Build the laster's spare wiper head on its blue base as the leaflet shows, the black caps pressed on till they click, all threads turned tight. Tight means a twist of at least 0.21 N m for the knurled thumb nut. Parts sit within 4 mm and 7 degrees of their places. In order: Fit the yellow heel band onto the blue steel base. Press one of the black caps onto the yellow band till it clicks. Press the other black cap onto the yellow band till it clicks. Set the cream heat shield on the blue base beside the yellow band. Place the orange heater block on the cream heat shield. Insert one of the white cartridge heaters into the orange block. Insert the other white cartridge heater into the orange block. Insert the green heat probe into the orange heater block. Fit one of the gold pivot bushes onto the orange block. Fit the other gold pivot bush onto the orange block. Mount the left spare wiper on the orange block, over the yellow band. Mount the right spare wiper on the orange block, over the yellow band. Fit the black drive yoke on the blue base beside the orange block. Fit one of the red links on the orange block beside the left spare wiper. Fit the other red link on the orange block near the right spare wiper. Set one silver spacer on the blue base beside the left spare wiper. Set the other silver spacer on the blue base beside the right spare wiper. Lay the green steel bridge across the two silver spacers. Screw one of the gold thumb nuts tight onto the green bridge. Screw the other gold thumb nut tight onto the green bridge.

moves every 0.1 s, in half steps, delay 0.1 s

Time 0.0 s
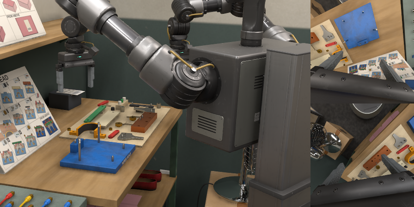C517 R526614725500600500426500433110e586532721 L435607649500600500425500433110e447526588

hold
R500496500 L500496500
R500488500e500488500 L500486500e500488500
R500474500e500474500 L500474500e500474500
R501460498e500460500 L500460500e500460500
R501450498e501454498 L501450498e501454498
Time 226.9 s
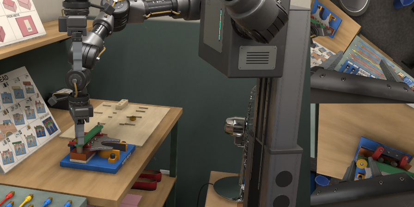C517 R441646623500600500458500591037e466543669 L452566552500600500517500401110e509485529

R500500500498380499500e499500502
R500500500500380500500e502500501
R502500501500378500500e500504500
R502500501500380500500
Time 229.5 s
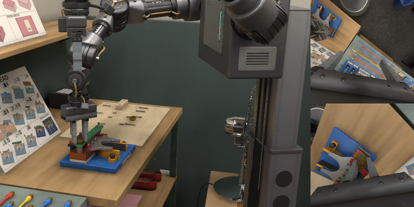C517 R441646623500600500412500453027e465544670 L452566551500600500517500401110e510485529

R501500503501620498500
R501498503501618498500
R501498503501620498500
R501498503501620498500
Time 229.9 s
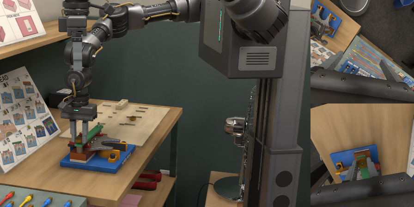C517 R441646623500600500405500532027e465550673 L452566551500600500517500401110e510485529

R501498503500620500500e500512500
R501498503500620500500e499502497
R501498503500622500500e500498500
R501498503500620500500e498496499
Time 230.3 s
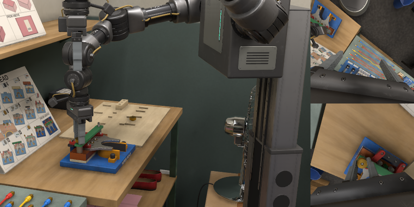C517 R441646623500600500460500592027e465553673 L452566551500600500517500401110e510485529

R501498503500618500500
R501498503500620500500
R501498503500620500500e502518504
R501498503500622500500e502508501
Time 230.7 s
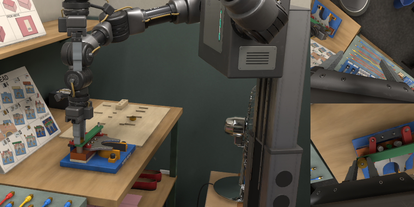C517 R441646623500600500539500592027e466554674 L452566551500600500517500401110e509485529

R501498503500620500500e500498500
R501498503500622500500e498494499
R501498503500620500500
R501498503500620500500e500502500
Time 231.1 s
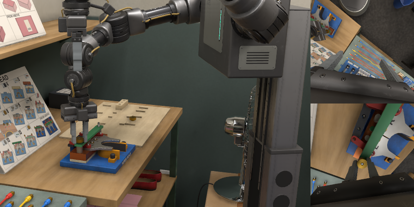C517 R441646623500600500594500534027e466555674 L452566551500600500517500401110e509485529

R501498503500622500500e500498500
R501498503500622500500e498494499
R501498503500622500500e499498502
R501498503500620500500e499500502
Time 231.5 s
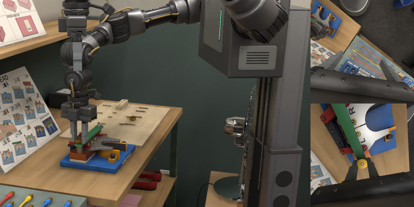C517 R441646623500600500588500453027e466556673 L452566551500600500517500401110e509485529

R501498503500614500500e501500503
R501498503500590500500
R501500503500558500510
R501500503500530500500
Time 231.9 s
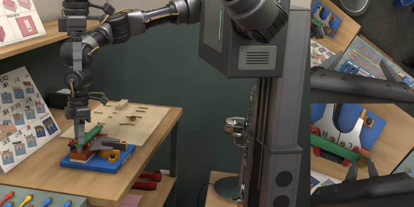C517 R441646623500600500538500408027e466556673 L452566551500600500517500401110e509485529

hold
hold
R502500501498490499500
R501500498498454499500
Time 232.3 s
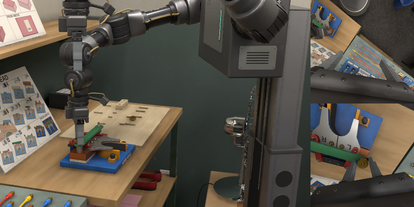C517 R441646623500600500530500405037e466557674 L452566552500600500517500401110e509485529

R501500498500412500500e496476495
R501498498500386500500
R500498500500380500500
R500498500500380500500
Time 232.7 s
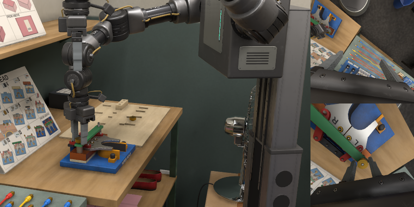C517 R441646623500600500579500438037e466553673 L452566552500600500517500401110e509485529

R500500500500380500500
R500500500500380500500e500466488
R500500500500380500500
R500498500499380502500
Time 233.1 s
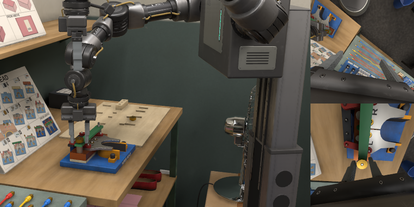C517 R441646623500600500599500516037e465548671 L452566552500600500517500401110e510485529

R502498501498380499500
R502498501500380500500e500486496
R500500500500380500500e503496499
R500500500500380500500e502500501
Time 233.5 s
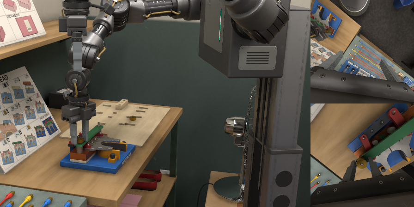C517 R441646623500600500556500583037e465543670 L452566552500600500517500401110e509485529

R500500500500378500500e500502500
R500498500500380500500e500502500
R500500500500380500500e500504500
R500500500498380499500
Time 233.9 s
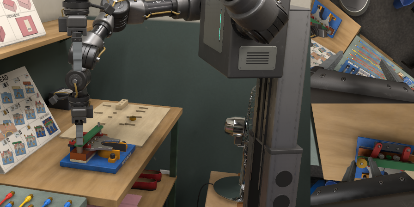C517 R441646623500600501477499597037e466543670 L452566552500600500517500401110e509485529

R500500500498378499500e500496500
R500498500500378500500e501498503
R500500500499380502500e498504506
R501500503500380500500e500506504
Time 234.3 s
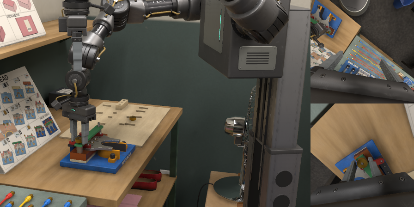C517 R441646623500600500413500549037e466543669 L452566552500600500517500401110e510485529

R501500503500380500500e499502502
R502502501500378500500e501496498
R498500499500378500500e502496497
R500498500500380500500e500498500
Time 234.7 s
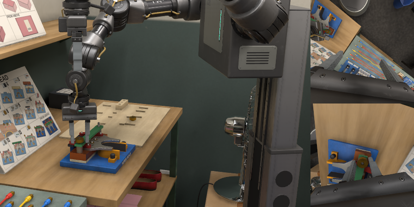C517 R441646623500600500405500469037e465543670 L452566552500600500517500401110e509485529

R503500499498384499500
R500500500498410499500
R500500500500440500500
R500498500500472500500
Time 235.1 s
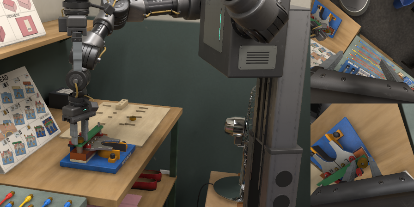C517 R441646623500600500447500415037e466541669 L452566552500600500517500401110e509485529

R500498500500490500500
hold
R500500500500500500463
hold
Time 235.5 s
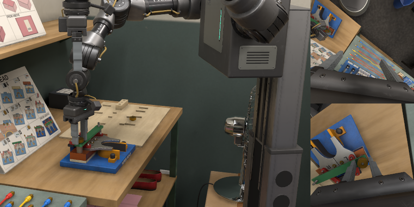C517 R441646623500600500454500411037e466540668 L452566551500600500517500401110e509485529

hold
hold
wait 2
R501500503500544500500
R502500501500586500500
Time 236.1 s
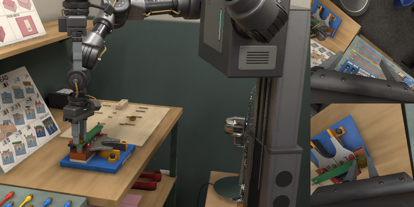C517 R441646623500600500454500411027e466540668 L452566551500600500517500401110e509485529

R501500503500612500500
R501500503501612498500
R501500503501614498500
R501500503501614498500
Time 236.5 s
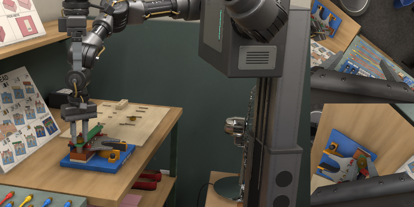C517 R441646623500600500410500457027e465545671 L452566551500600500517500401110e509485529

R501500503501614498500
R501500503501612498500
R501500503501614498500
R501500503500612500500
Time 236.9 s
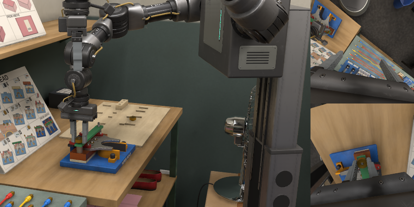C517 R441646623500600500405500532027e465550673 L452566551500600500517500401110e509485529

R501500503500612500500
R501500503500612500500
R501500503500612500500e500508500
R501500503500612500500e498498499
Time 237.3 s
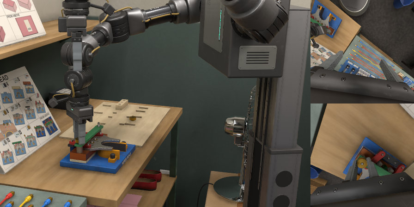C517 R441646623500600500455500589027e466556674 L452566551500600500517500401110e509485529

R501500503500612500500
R501500503500612500500e500502500
R501500503500612500500e500496500
R501500503500612500500
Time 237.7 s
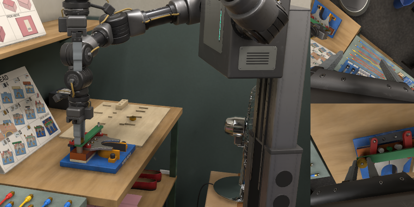C517 R441646623500600500530500595027e466556674 L452566551500600500517500401110e510485529

R501498503500612500500e498498499
R501498503500608500500
R501500503500582500500e498492499
R501500503500554500500
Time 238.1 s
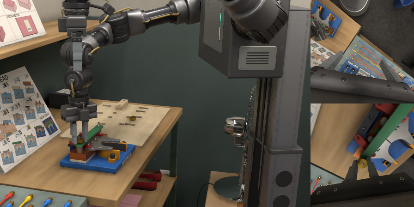C517 R441646623500600500587500549027e466556674 L452566551500600500517500401110e509485529

R501500503500536500500
R501500503500532500500
R501500503500532500500
R501500503500532500500e498494499
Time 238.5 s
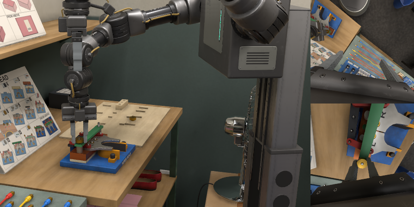C517 R441646623500600500598500519027e466556674 L452566551500600500517500401110e509485529

R501500503500532500500
R501500503500530500500
R501500503500532500500
R501500503500532500500
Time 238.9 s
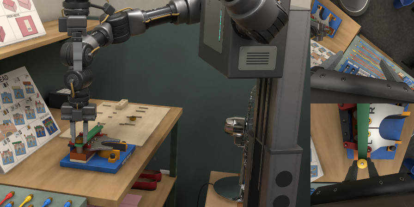C517 R441646623500600500600500497027e466556673 L452566551500600500517500401110e510485529

R501500503500532500500e501496503
R501500503500532500500
R501500503500530500500
R501500503500530500500
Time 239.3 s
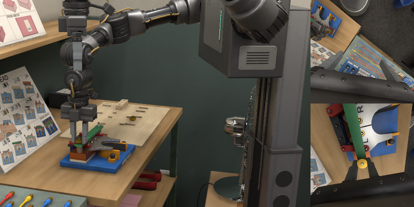C517 R441646623500600500597500475027e466556673 L452566551500600500517500401110e509485529

R501500503500532500500e499498502
R501500503500532500500
R501500503500524500500e499492502
R501500503500516500500
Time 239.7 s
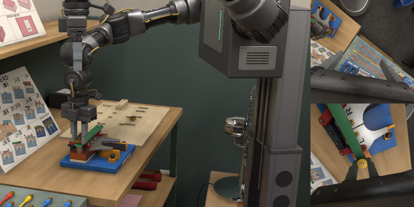C517 R441646623500600500590500455027e466556673 L452566551500600500517500401110e509485529

R501500503500512500500
R501500503500512500500
R501500503500512500500
R502500501500498500500
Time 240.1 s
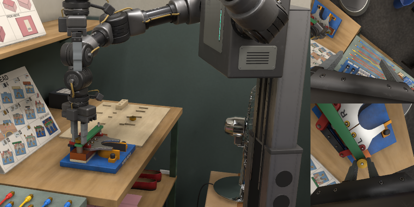C517 R441646623500600500585500447027e466556673 L452566551500600500517500401110e509485529

hold
hold
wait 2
R502500501500496500513
hold
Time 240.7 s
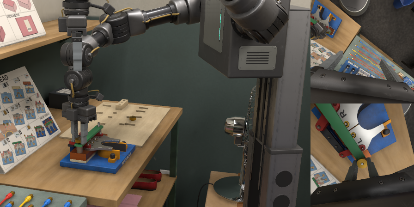C517 R441646623500600500585500447027e466556673 L452566551500600500517500401110e509485529

hold
R500498500
hold
hold
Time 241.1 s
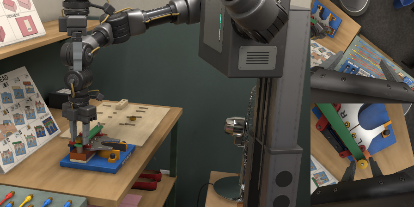C517 R441646623500600500585500448040e466556673 L452566552500600500517500401110e509485529

hold
R500474500500498500500e494472506
R502446508500494500500e485442519
R510430540500484500500e470418550
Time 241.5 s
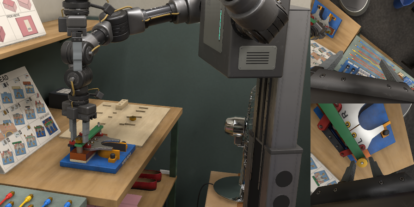C517 R441643623500600500586500449040e466554674 L452566552500600500517500401110e509485529

R524438574500476500500e470418592
R534468610501468498500e472446618
R540496627501462498506
R541516636499456497500
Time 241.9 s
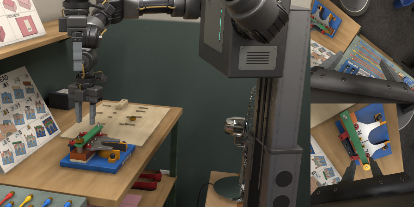C517 R446633638499600500594501465040e460540689 L452566551500600500517500401110e509485529

R539518632498454499500
R541522633501452498500
R541522628501452498500e516498620
R540520630501450498500e523494617
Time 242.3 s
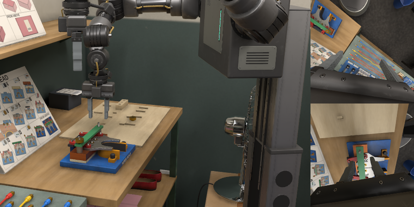C517 R454637665499600500600501495046e460540715 L452566552500600500517500401110e509485529

R540520630500448500500
R542520631500448500500
R541520633500448500500
R539520632500448500500e559498616
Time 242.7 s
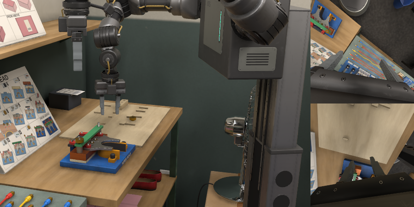C517 R461641690499600500595501530046e466539739 L452566552500600500517500401110e510485529

R540520630501450498500
R540520627501452498500
R540520627500454500500e597520616
R539520632500456500500
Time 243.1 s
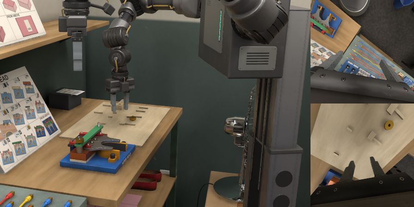C517 R469645716500600500580500560046e479540761 L452566552500600500517500401110e510485529

R539522632502460501500
R535536615502464501500e592520571
R530550595500470500500
R517554558500478500500
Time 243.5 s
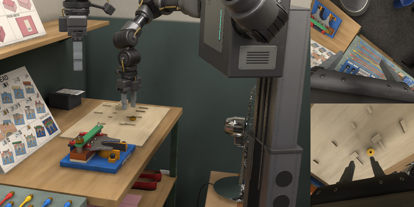C517 R477651740500600500561500579046e499543781 L452566552500600500517500401110e509485529

R508550529500488500500
R503534507502494501500
hold
hold
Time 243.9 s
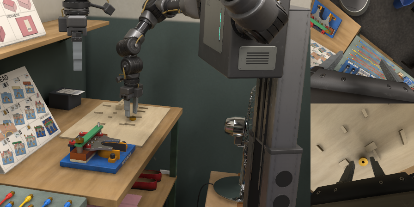C517 R479660746500600500554500584046e504547783 L452566552500600500517500401110e510485529

R500498500
hold
R501504498
R508510495
